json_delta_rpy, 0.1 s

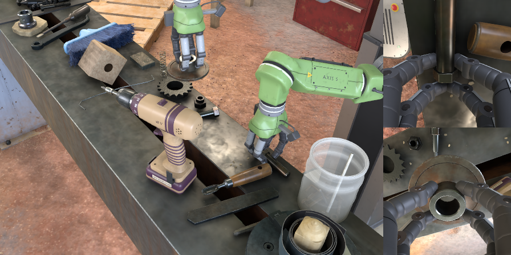R 587 -136 1100, 0 0 -100, 20 98 0, 19, tips 19 -18 146, 18 18 146, -18 19 146, -18 -17 146. L 476 64 894, 0 0 -100, 100 8 0, 12, tips 18 12 146, 18 -17 145, -18 -5 145, -18 5 145. Camera 994 608 1627, -37 -65 -66, -87 49 0

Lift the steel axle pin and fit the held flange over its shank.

{"right": {"grip": 0.03, "thumb": {"thumb_x": -0.4, "thumb_y": -1.2, "thumb_z": 1.1}}, "left": {"grip": 0.00}}
